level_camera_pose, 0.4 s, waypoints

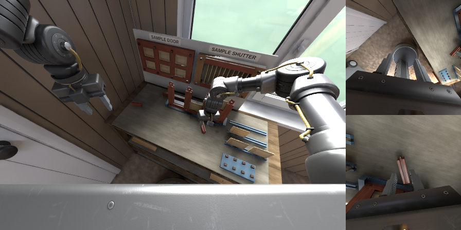R 201 629 381, 0 100 0, -100 0 -9, 36. L -260 317 255, 0 100 0, 96 0 29, 56. Base. Head 0 54. Camera 706, 0 81 58, 100 0 0
R550657345500600500400500491036 L435579314500600500596500529056 B500500500 E500500

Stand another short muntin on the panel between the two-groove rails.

R550668346
